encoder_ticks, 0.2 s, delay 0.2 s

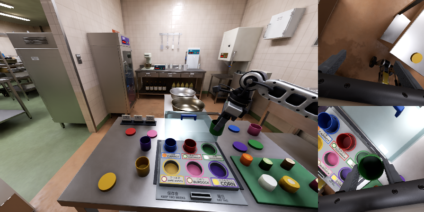R joints 85 60 -71 94 -87 90 -19, 494 -291 148, 18 22 -96, 80 -60 1, 52. L joints 103 94 -71 118 -81 112 41, 308 428 219, 14 4 -99, 26 -96 -1, 110. Torso joints 376. Base. Camera 132 -6 429, 89 -6 -45, -7 -100 0
3019,2735,1243,3120,1064,3070,1832,52,3222,3114,1235,3392,1127,3325,2510,110,376,0,0,2048

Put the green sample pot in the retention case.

2967,2760,1211,3224,1038,2993,1901,48,3221,3117,1233,3394,1125,3321,2509,110,377,0,0,2048
